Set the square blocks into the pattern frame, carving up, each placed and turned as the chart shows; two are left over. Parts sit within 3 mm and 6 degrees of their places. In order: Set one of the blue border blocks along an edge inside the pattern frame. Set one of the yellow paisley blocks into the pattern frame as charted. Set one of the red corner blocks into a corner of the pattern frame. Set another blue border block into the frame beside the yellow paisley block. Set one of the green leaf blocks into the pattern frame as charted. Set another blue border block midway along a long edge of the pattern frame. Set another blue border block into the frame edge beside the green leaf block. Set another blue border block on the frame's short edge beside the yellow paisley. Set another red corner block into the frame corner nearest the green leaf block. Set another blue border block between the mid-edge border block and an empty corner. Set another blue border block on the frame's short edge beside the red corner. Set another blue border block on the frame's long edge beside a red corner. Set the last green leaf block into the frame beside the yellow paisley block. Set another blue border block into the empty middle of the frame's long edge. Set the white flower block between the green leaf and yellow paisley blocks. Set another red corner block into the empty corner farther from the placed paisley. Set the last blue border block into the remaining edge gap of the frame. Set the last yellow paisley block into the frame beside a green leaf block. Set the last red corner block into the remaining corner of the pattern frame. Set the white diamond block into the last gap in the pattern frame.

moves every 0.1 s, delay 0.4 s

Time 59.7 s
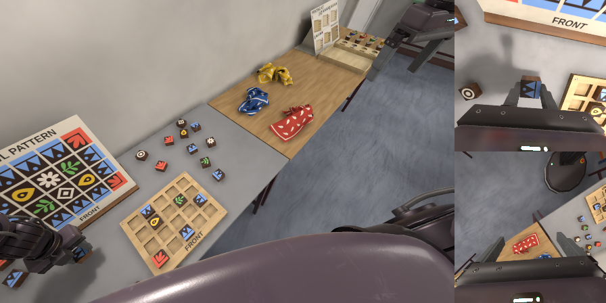C555 R596563344500600500404500472110e594493268 L391665268500600499564500577039e371556206

L554499539500502500500
L554499539
L554499538
L554499538501501500500e540508552
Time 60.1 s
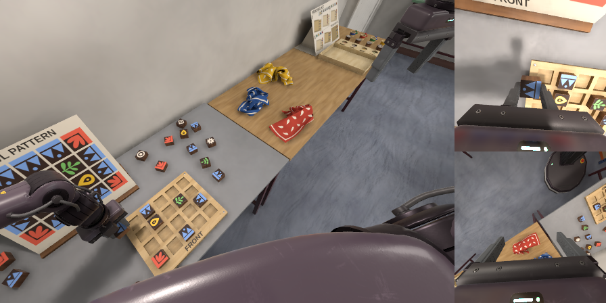C555 R596563344500600500404500472110e594493268 L418664288500600500566501575039e374559240

L552500537501502500500e543506547
L549501535501502499500e544506540
L542502529
L533504523500501500500
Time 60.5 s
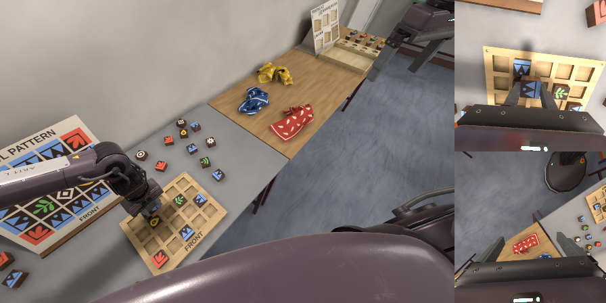C555 R596563344500600500404500472110e594493267 L439664303500600499567501574039e384562259

L523506516500501500500
L514505510
L506503505
L502501501
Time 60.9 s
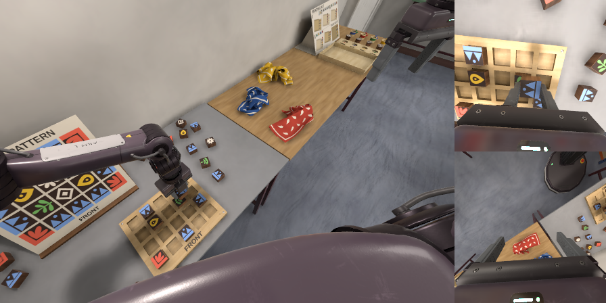C555 R596563344500600500404500472110e594493267 L459665317500600500569500573039e402565276

hold
hold
hold
hold
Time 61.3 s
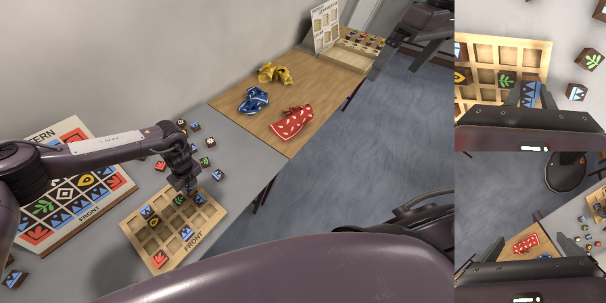C555 R596563344500600500404500472110e594493267 L465668322500600500569500572039e411567281

hold
L497499498
hold
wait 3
L498506498500500507500
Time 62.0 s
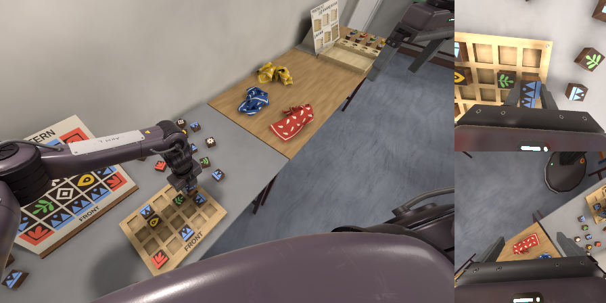C555 R596563344500600500404500472110e594493267 L464668321500600500569500572039e411567281

L497512498500500513500
L501512498500500510500
L504509499501500503500
L502508499501500495500
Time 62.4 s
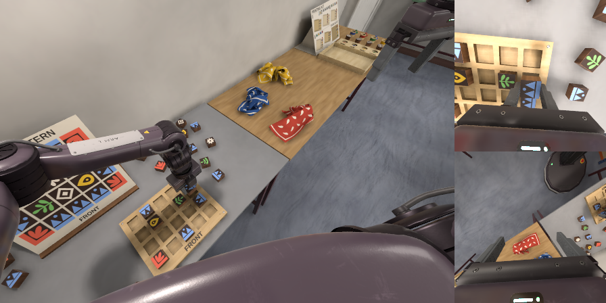C555 R596563344500600500404500472110e594493267 L464669321496600500569503572039e414567282

L498506499500500490510
L497504499500500491503
L498503499500500494507
L499501499
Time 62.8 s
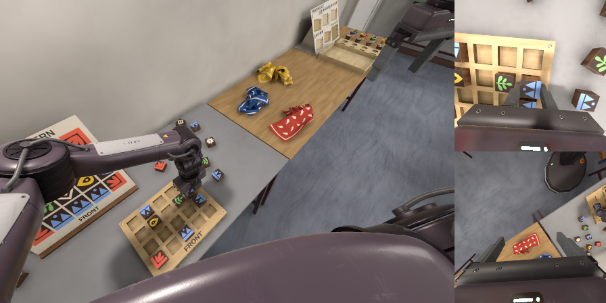C555 R596563344500600500404499472110e593493267 L464674321490600500569507572039e418570283

hold
hold
L499498499
L499490499
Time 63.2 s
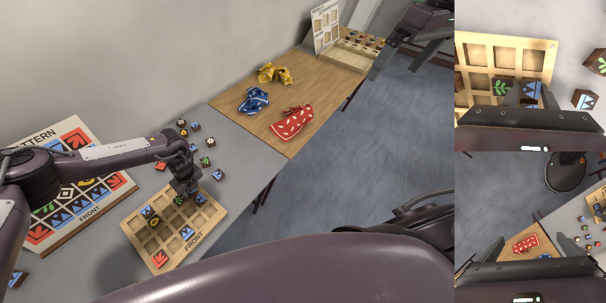C555 R596563344500600500404500472110e594493267 L464675321500600500569500572047e413571281

L498482498
L493481494500499500500
L486485489500498500514
L474490480500497500500
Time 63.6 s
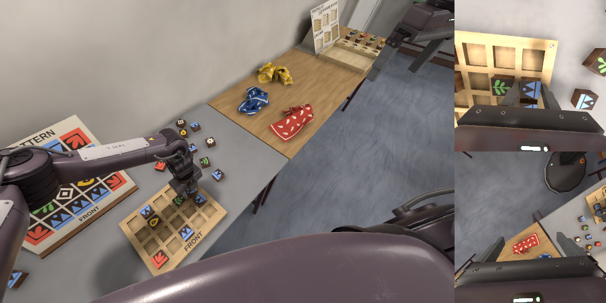C555 R596563344500600500404500472110e594493267 L464675321500600500569500572046e413571281

L461494472500495500500
L450497465500494500500e456493466
L444499461500494499500e455489459
L442500460500494500500
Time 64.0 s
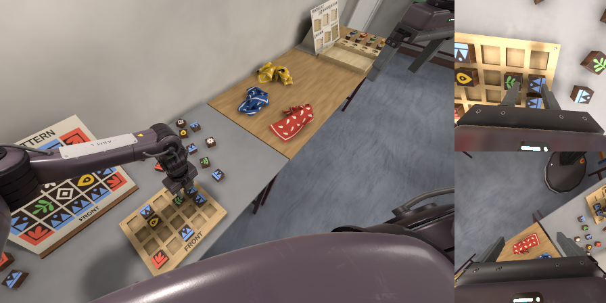C555 R596563344500600500404500472110e594493267 L458667317500600500567500574046e404567277

L442500461500493500500
L442500462500493500500
L441500463500493500500
L440500463499493500500
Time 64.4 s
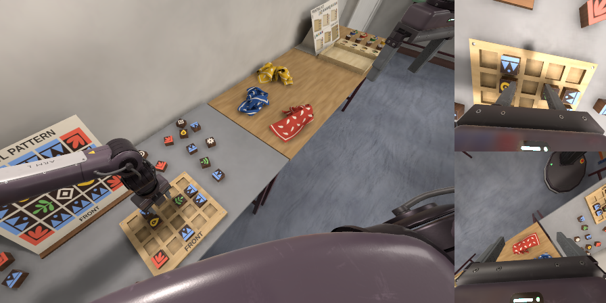C555 R596563344500600500404500472110e594493267 L438666303500600500561500579060e389564264

L440499465500494500500
L439499466500494500500
L439500466500493500500
L439500467500493500500
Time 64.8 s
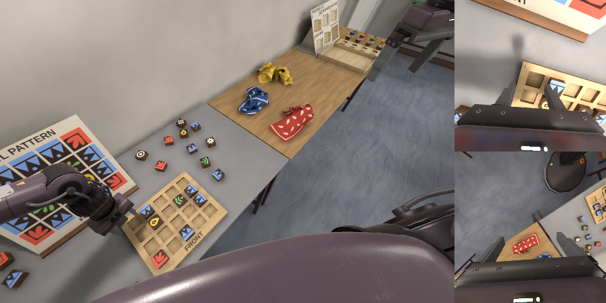C555 R596563344500600500404500472110e594493268 L409666285500600500551500586060e372559232

L438500468500493501500
L437499470500493501500
L438499471500493500500
L440500472499494500500
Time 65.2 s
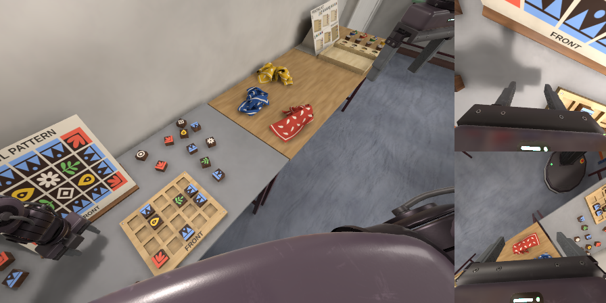C555 R596563344500600500404500472110e594493268 L385667273501600500543500590060e370557214

L444500475500494501500
L454500480500495501500
L465502484500496500500
L476507490500497500500
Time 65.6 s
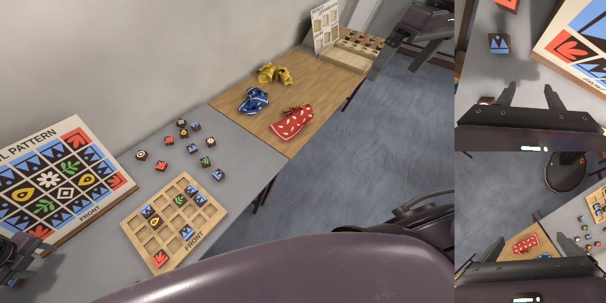C555 R596563344500600500404500472110e594493268 L354667259501600500533500594060e372555200

L485510493
L493506497
L499501499
hold
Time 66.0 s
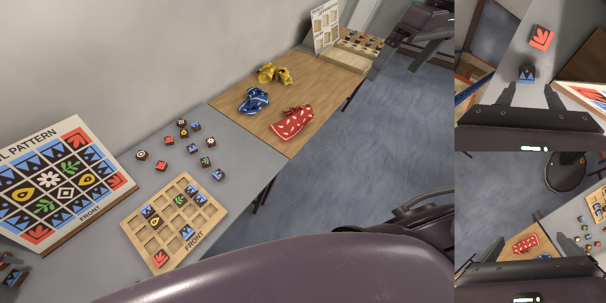C555 R596563344500600500404500472110e595493268 L337668252501600500527500596060e372555202

hold
hold
hold
L501499500
